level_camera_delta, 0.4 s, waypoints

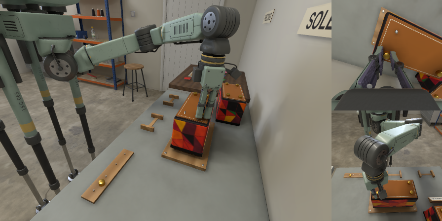R 132 240 431, 0 100 0, -1 0 100, 16. Base. Camera 1209, 3 49 87, 100 -6 0

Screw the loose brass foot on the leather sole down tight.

R500500500500612500495 B500500500
